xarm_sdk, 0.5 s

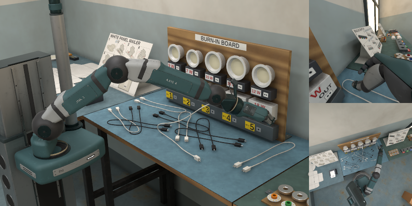R 613 595 140, 0 76 -65, 100 -2 -1, 14, tips 15 26 124, 15 68 125, 7 43 74. Base. Camera 1330 -672 802, -67 64 -38, 71 70 -5
arm.set_servo_cartesian([613.4, 595.4, 139.7, -178.7, -49.3, 88.0])
arm.set_gripper_position(127)
arm.move_thumb(15.2, 26.3, 124.5)
arm.move_index(15.2, 67.8, 125.1)
arm.move_middle(6.5, 43.3, 74.4)
base.move(0.0, 0.0, 0.0)

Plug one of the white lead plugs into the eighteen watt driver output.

arm.set_servo_cartesian([612.8, 595.2, 140.2, -178.7, -49.4, 88.1])
arm.set_gripper_position(128)
arm.move_thumb(15.4, 26.4, 124.5)
arm.move_index(15.0, 67.5, 125.1)
arm.move_middle(6.1, 43.5, 74.0)
base.move(10.3, 0.0, 0.0)
